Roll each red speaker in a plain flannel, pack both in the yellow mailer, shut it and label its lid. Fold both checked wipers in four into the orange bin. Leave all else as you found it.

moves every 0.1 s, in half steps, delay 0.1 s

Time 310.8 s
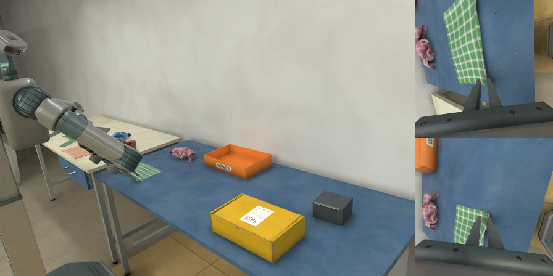C518 R376681663543582537438557446020e397617570 L336681708542582537438557445021e270592751

R480454482493504507500 L489452488493504507500
R487464492493508507504 L504464502493510507504
R490472497493516510500 L518472512491516509500
R486476498494522512500 L529476516491524511500
R484478499492528513500 L539478521491530511500
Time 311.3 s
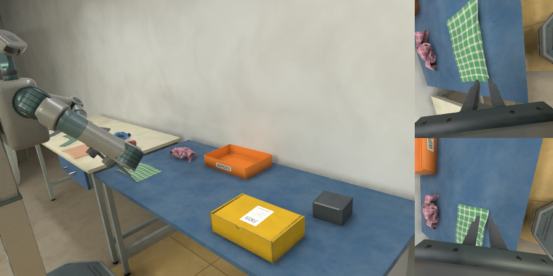C518 R372672660539586533433551446024e399615572 L334672706540586532433551446025e270584754

R480480499493532515504 L546480524491534511504
R480480502493536515500 L552480525489538513500
R476482505494540516500 L557482525490542514500
R475484506496544515500e478518552 L562482522490546514500e529412506
R473486510497546517504e486506556 L566484520490548514504
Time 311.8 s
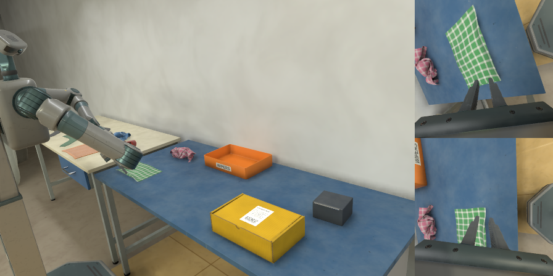C518 R369668660536591520418541460028e395619580 L343669711538591517418541460029e270570759

R473488514499546516500e495496558 L566486517492548516500
R476490517500546517500e499488557 L566488517493548515500e556432482
R475492520500546517500e500486552 L565488512496546515500e554456479
R476494522502544516503e502482548 L560490509496546515503e550474477
R477494523503542515500e504480544 L556492502498544514500e553484475
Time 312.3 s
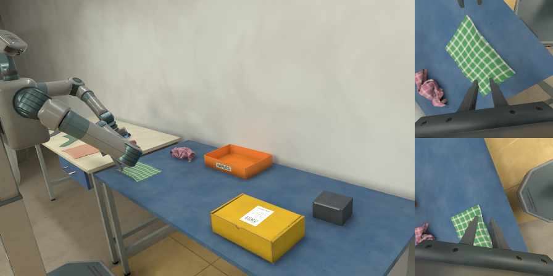C518 R364666663530595508406530488032e393619591 L356667716530595500405530488033e279554757

R480496524502538513500e508478539 L550496498498542514500e555490471
R484498526504538512500e508476536 L547498496499540513500e554498469
R484500529505536514500e509476533 L543500494499538513500e553506467
R485502530506538513500e509474530 L539500492499538513500
R486502532506536513504e511474529 L537502491501538512504
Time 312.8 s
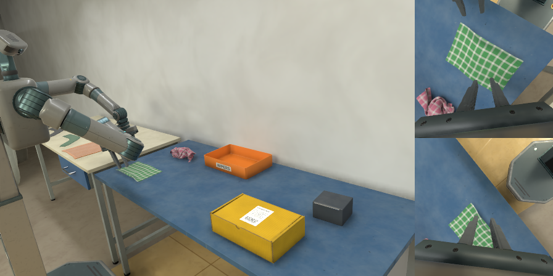C518 R360666668522598502404521515035e394615599 L367666717519598491403520515036e290552752

R487504534505536511500e511474529 L535502490501538512500
R488504535505536511500e510474527 L534504488503538510505
R489506537507538510500e509474526 L531506488503538510500
R493508539510538510500e503482522 L528508485503538510500
R493510539510538510500e497496517 L526510484504538512500
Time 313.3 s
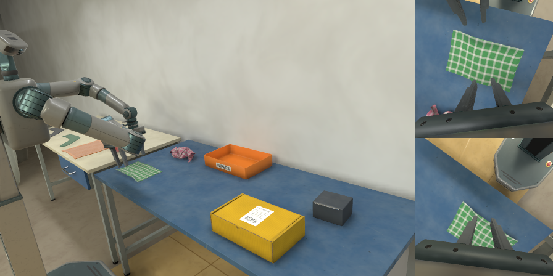C518 R357667675515599501409513540039e395610605 L374667715508599488409512540041e300556745

R497512541509538509503 L523512484505538511500
R499512540509538509500 L521512485505538511500
R499512540509536506500 L518512484506538508503
R502512538509534506500 L515512487505534507500
R502512530508528504500 L511512487505530507500
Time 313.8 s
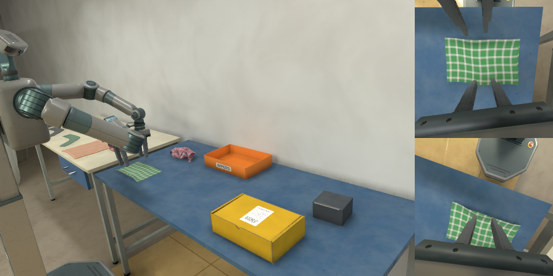C518 R357670684509600504423504563042e393611608 L380670712497599490423504563044e309561736

R503510525507522503500 L506512491503522505500
R502508516506516501500 L503506493502516503500
hold
L499500498
R498498501
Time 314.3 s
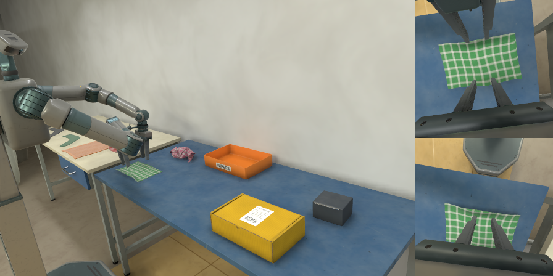C518 R357672689508599507433500575042e391613609 L381672711492599492433501575044e313564732

hold
L499498498
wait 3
L498498497
hold
hold
R502510499498498501503 L499508498502498499500
R504524499497496502506 L500522500503498498505e506514488
R510544500496494505500 L500542503505494497500e508526484
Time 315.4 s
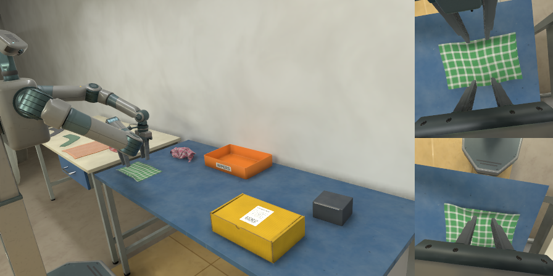C518 R357672689508599507434500575045e390614609 L382673710492599492434500575044e313564731

R513554501496494505500 L501552504505492494500
R513550501496494505500 L500550503505492494500
R510540500498494504500 L501538502
R504526499 L500526500
R500520500498498501500 L500520500
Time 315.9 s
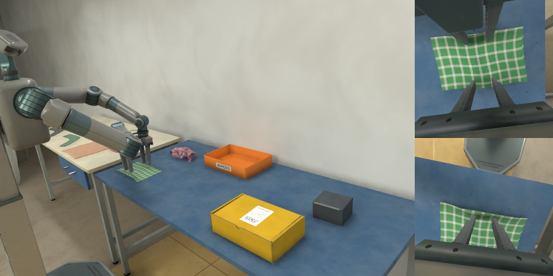C518 R360682689504600504431500572048e389615608 L382682711495600495430500572049e314569729

R499518498 L499518498502500499500
R499520498 L499520498
R499518498 L497518500
R497514500 L497514500
R497508500
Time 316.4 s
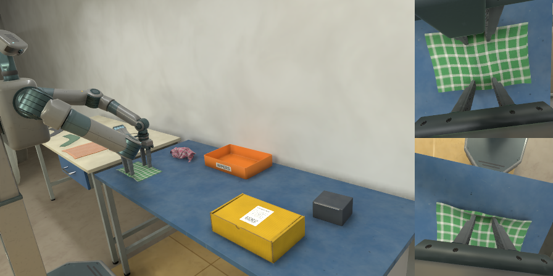C518 R360686689503600503430500571048e388617608 L382686711496600496430500572049e314573728

L497504500
R498506497500500500503
R498504497500500500503
hold
R499504498500500500497
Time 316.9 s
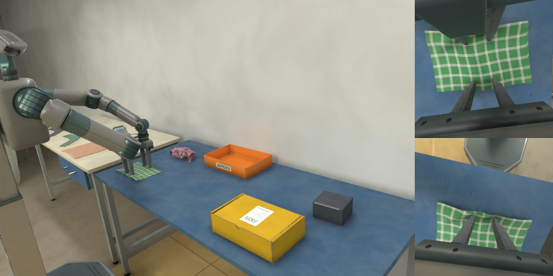C518 R360687689504600504430500571051e388617608 L382687711496600496430500572049e314573728

hold
hold
hold
hold
R498502497499500498494 L497504500500500500494
hold
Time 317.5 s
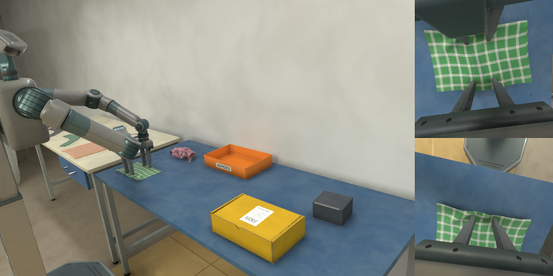C518 R360687690503600504430499571042e388617608 L382687711496600496430500572049e314573728

hold
hold
R500504497500500500492 L497504500500500500491
hold
R500502497500500500493 L497504500500500500493
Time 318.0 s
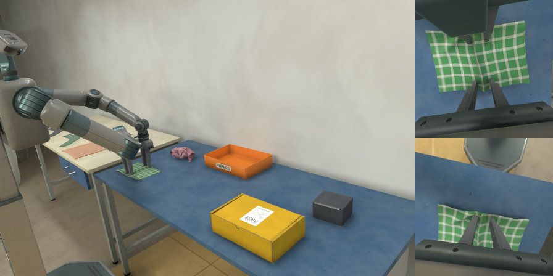C518 R360687690504600504430500571035e388617608 L382687711496600496430500572035e314573728

hold
R499502498500500500492 L497504500500500500492
hold
R498502497499500498492 L497504500500500500492
hold
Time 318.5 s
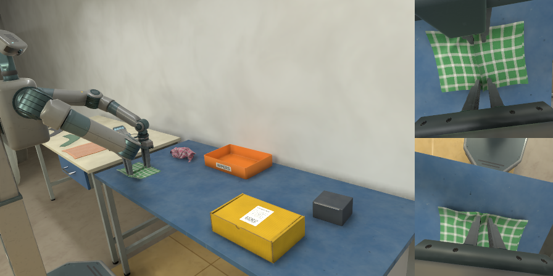C518 R360687690503600504430499571014e388617607 L382687711496600496430500572014e314573728

R499504496497500500494 L497504500500500500494
hold
hold
R499504496500500500500
hold
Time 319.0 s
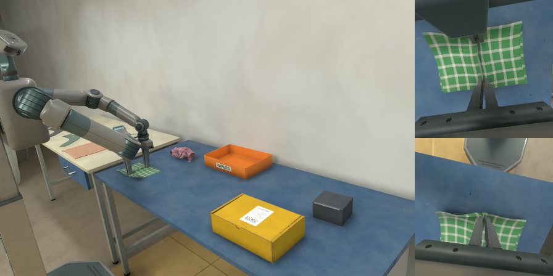C518 R360687690503600504430500571008e388617608 L382687711496600496430500571007e314573728

hold
hold
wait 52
R499490496 L497490500
R499474496 L497474500
R500450497e516476508 L500450500500498500495e500466510
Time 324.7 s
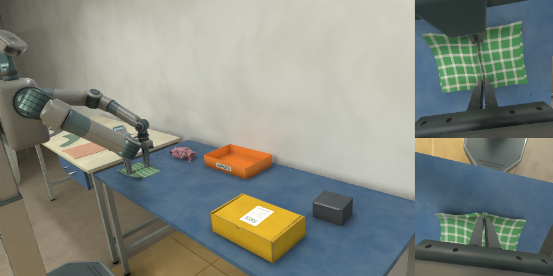C518 R360686689503600504430500571007e388617607 L382686711496600496430500571006e314573728

R503432500500498500495 L500430500500498500494e500452514
R503422500 L501422502e502448513
R506420501 L501420504500498500500e496446515
R507422503499496498500 L502422506500494500500
R510422503499492498500 L503422508497492500500
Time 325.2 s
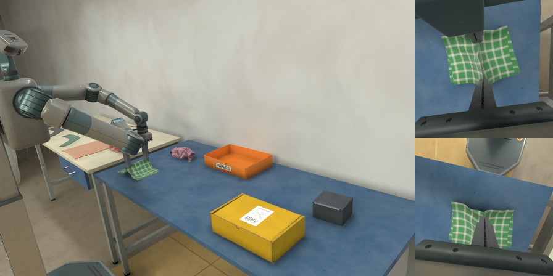C518 R361673689503600504429500571002e392612609 L383673712497600496429500571003e314564731

R514426502496484498500 L504424512496486498500
R521424502495478496500 L504424517495480496500
R530426504494472495500 L505426524495472493500e480460527
R535428504494466492500e536428526 L505428528494466492500e474458529
R536434506494464492500e540414525 L505434531494464492500e472462530
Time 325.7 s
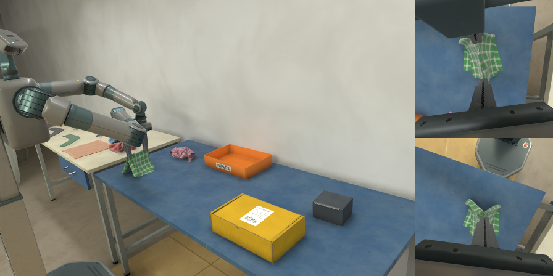C518 R365658690505600502421503561002e396603612 L384658715500600494421503561003e310554736

R536440506493464490500e535418522 L504440527494464492500e471468528
R532450507494470492500e524436517 L502452523494468492500e476476522
R525462504495476493500 L502462516495474493500
R517476503498484497500 L500476510
hold
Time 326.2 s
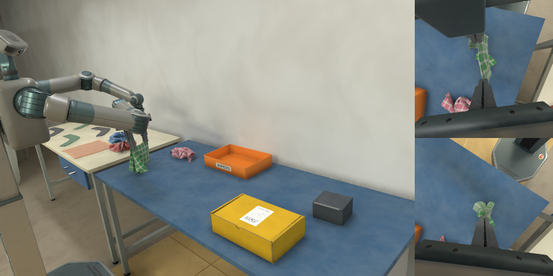C518 R372648692511599500410510542002e402589616 L385648720507599491410510542003e304546742

hold
L497498500500498500500
L497498500
hold
hold
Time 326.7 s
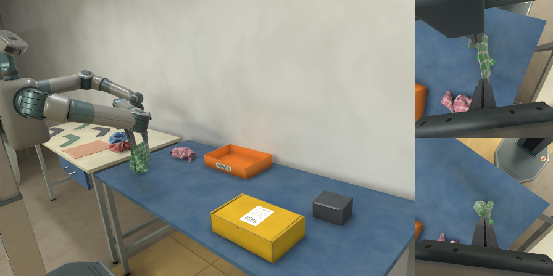C518 R373647692511599500409510540002e403588616 L385647721507599491409510540003e303545742

hold
hold
hold
R494498492502492499500 L487498495500494500500
R487498485502486499500 L471498491500486500500
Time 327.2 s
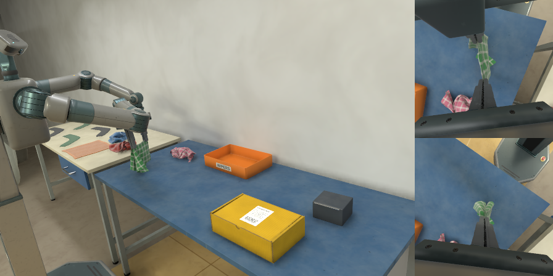C518 R373647692511599500409510540002e403588616 L385647721507599491409510539003e303545742

R478500476500476500500 L452500485500476500500
R471502469500468500500 L440500481500468500500
R470504468499464498500 L433502479500464500500
R470504468500462500500 L431504478500462500500e472476520
R474504470498462501500 L431506478500462500500e473472517
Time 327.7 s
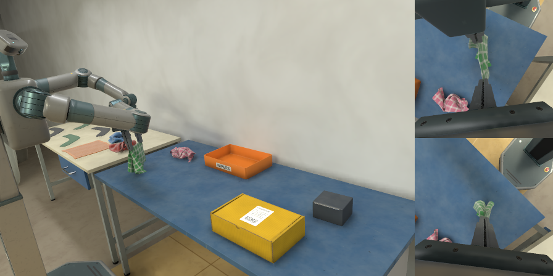C518 R368648687511599503403511522002e404588613 L376648718509599492403511522003e298542746

R475506471498462501500 L431508478500462500500
R476508473500462500500 L433508479498462501500
R477508477500462500500 L435508478498462501500e474504519
R478510479500462500500 L436510479498462501500e469520522
R480514482500460500500 L438512478500462500500e467524523
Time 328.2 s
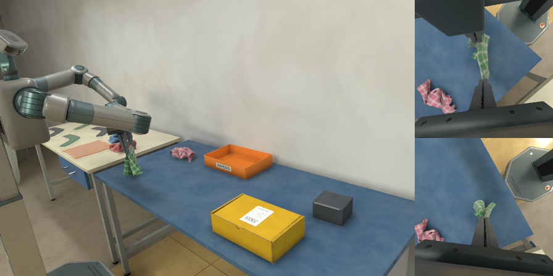C518 R364649682510599506401510496002e406588610 L362649713511599495401511496003e292536750

R482518486500460500500 L439516480500460500500e473518517
R486518490502458499500 L440518481500458500500
R487522492500458497500e503498493 L443524482502456499500
R488524494500458497500 L444526481500456497500
R487530495502460496500 L445530478500460497500
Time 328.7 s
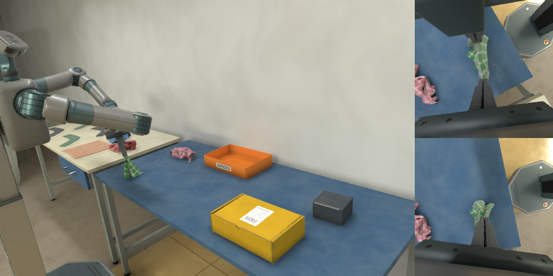C518 R361653680509599509406511468002e407589608 L351653710513599499406511468003e286539753

R484534492502464496500 L447534477500464497500
R480536490502468496500 L451536476502470496500
R479536488502474496500 L454536474502474496500
R476540483502478496500 L455540471504478495500
R473544483504480495500 L454544469504480495500
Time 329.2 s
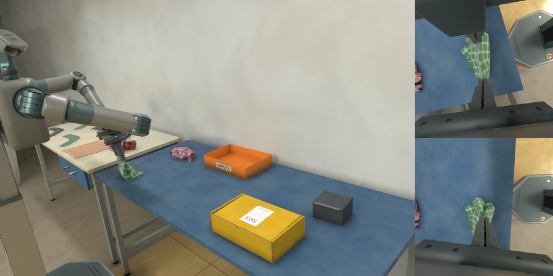C518 R358660678509599512416514448002e406590606 L341660705515599503416514448003e283546755

R471548479504482495500 L454550469504480495500
R469552478505482494500 L455554468504482495500
R468558476505484494500 L454558466505484494500
R467562474505486494500 L456560465505486494500
R467560474505490494500 L458558466505490494500
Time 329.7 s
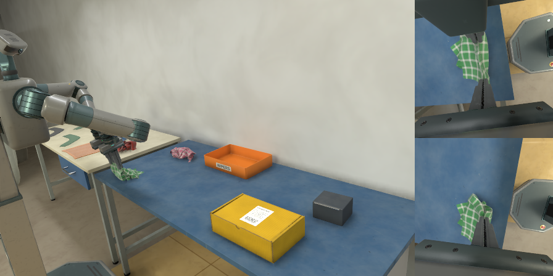C518 R352671674511598516424519438002e404596604 L332671699518598508424519438003e282559755

R468554476505492494500 L464554469505494494500
R473544480505496494500 L470546475505496494500
R477536482 L476536480e487556492
R486522488 L486522488
L493510493
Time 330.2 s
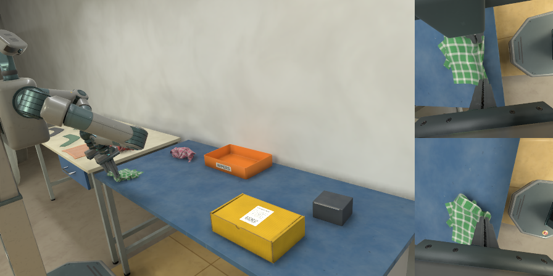C518 R347681670514597520427524436002e400604602 L326681693521597512427524436003e281574753

hold
hold
hold
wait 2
R499500498500500500517
hold
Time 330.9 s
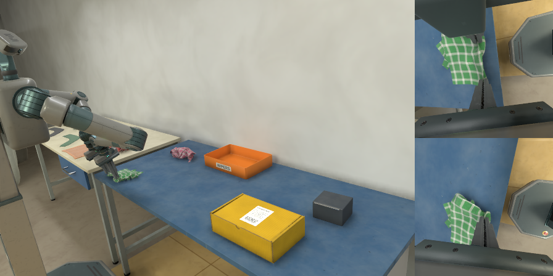C518 R346682670514597520427524436002e400605601 L326682693521597512427524436003e280577752

hold
hold
R498488497
R493470493
R490452490e513478511
R489442488500498500503
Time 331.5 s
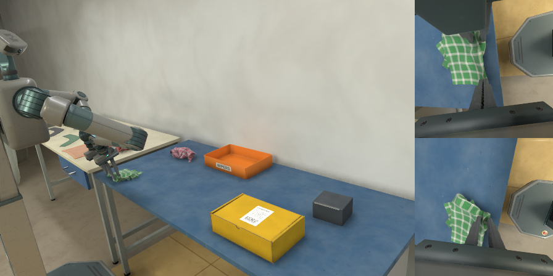C518 R346680669514597520427524436019e400605601 L326682693521597512427524436003e280577752

R497446492496494501505
R508458504492488503500
R527472520487484506504
R543482536484480509500
R560488550484478509504
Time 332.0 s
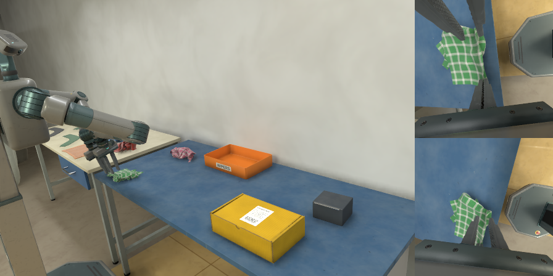C518 R347671670512598516431520430028e403599604 L326682693521597512427524436003e280577753

R570490561484478509500
R576490566485478510503
R578490568485478510500
R572492564486478508500
R565496557487478506500
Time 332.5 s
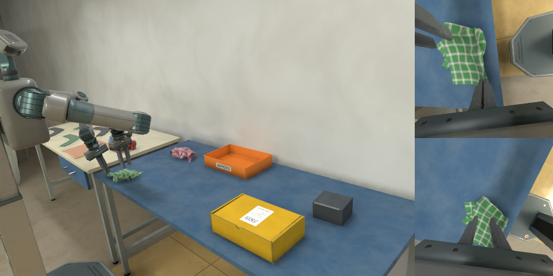C518 R361670682503600505442506419035e406589609 L326682693521597512427524436003e280577753

R555506547489480505500
R545524539495482503500
R538542532498484501500
R531558527500486500500
R524562520502488499500e480522519
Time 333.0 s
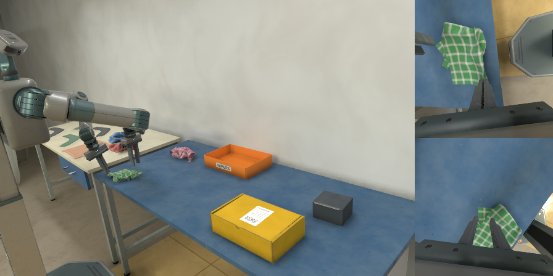C518 R372674692499600500453499412035e404586615 L326682693521597512427524436003e280577752

R518556514502490499500
R511540509
R503522505502496499500
hold
R499500498
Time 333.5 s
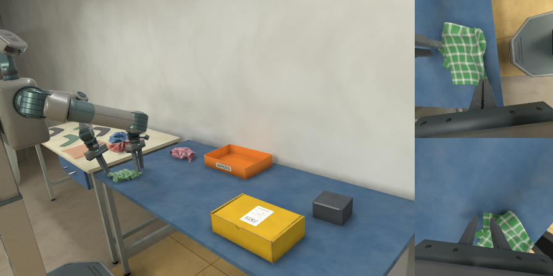C518 R375683695500600500458500409035e401590618 L326682693521597512427524436003e280577752

hold
hold
R500504497500500500497
R499510496
R500514493
R499514488
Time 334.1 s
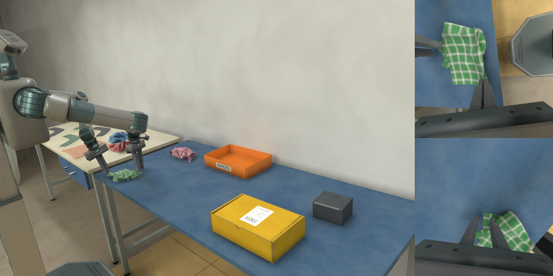C518 R375684695500600500458500409032e401590618 L326682693521597512427524436003e280577752

R496508483
R491504477
R489500478
R489500481
R494504487
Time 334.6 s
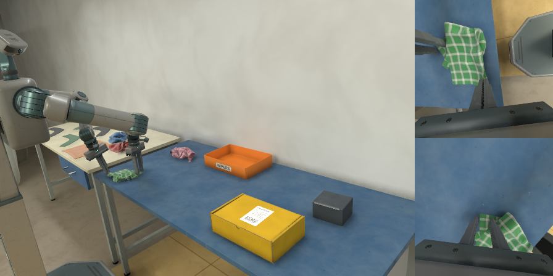C518 R374686692500600500458500409032e402592616 L326682693521597512427524436003e280577752

R495508493
R498508497
hold
R499502498500500500497
R499502498500500500492
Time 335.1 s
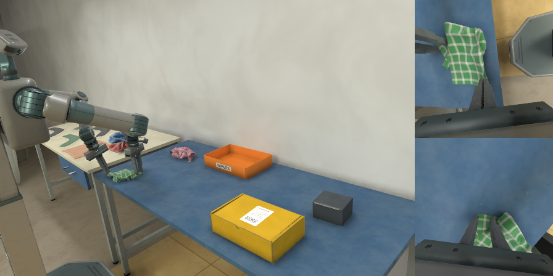C518 R373687690500600500458500409032e402592615 L326682693521597512427524436003e280577752

hold
R498502497500500500494
hold
R498502497500500500493
hold
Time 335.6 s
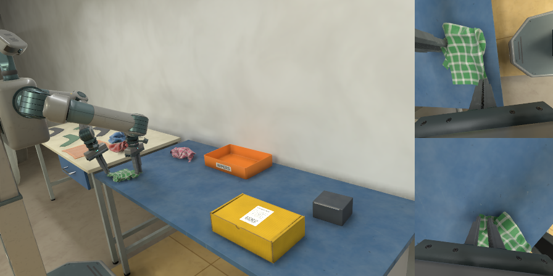C518 R373687690500600500458500409019e402592615 L326682693521597512427524436003e280577752

R499502498500500500495
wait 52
R500500497
R500498497
hold
R499496498500500500495
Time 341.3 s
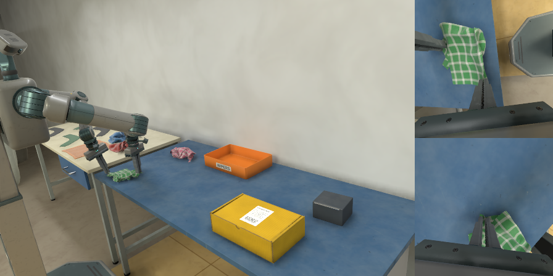C518 R373687690500600500458500409008e402592615 L326682693521597512427524436003e280577752

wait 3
R499498498
hold
hold
R510484493502502499500 L502484503500498500500
R521468488 L505466507498496501500
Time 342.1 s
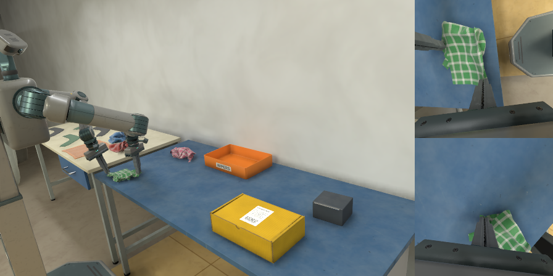C518 R373687690500600500458500409002e402592615 L326682693521597512427524436003e280577752

R539446482503504498500 L511442512497494502500
R551432478503506498500 L514426517496492505500
R558422478502508496500 L519416520495490506500
R559418483504508495500 L523414523495490506500e504418512
R557418491504508495500 L526416523495488506500
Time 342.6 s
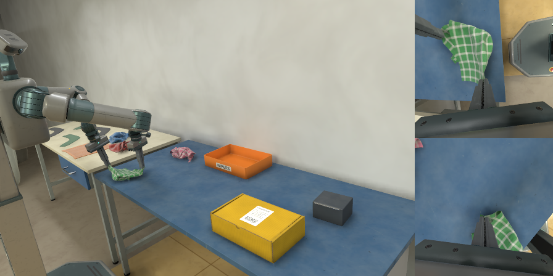C518 R382675687502600502455502411002e407586609 L328670696518598511430521432003e279568755

R553418499504508495500e526444481 L529416524496490505500
R549418507504508495500e520448491 L530418525496488505500
R546416514505510497500e517448496 L532420528497490502500
R546418516505510497500 L534422530498488501500
R547418521505512497500 L535422532498490501500
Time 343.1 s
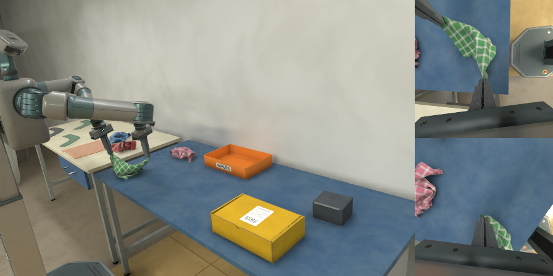C518 R393659688505600505450507414002e412576605 L334654702515599509435516426003e279552757

R549418524504512495500 L536422531500488500500
R550420526504512495500 L540424533500490500500
R551418527505510494500 L542424534500488500500
R552420529507510495500 L543426536498490501500
R554418531507510495500 L544428538498488501500
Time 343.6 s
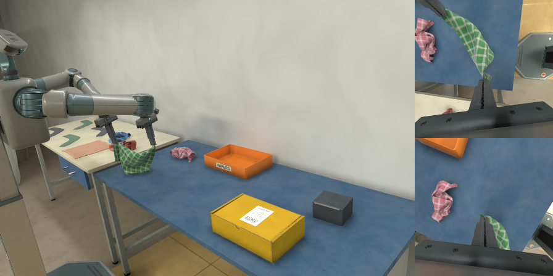C518 R403643694508599507444511418002e414567606 L342639709514599509441516421003e278541758

R556420534507512495500 L546428536498488501500
R555420537507512495500 L547430538500488500500e506458491
R555420539507512495500 L551430540500490500500e509458489
R559420541507512495500 L552432542500490500500
R559422541505512494500 L553434543498490501500
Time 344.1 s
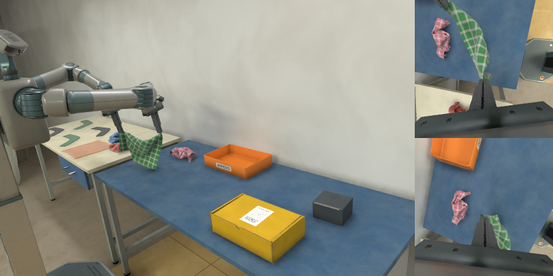C518 R414628701511599511438516423002e414559608 L352625717512599509447514417003e277532757

R557426543505510494500e487456536 L551440540498490501500
R551434540505508494500 L546446536500490500500
R540444533505508497500 L538456529500492500500
R530458525503506498500 L529466524
R518472514 L519478513500496500500
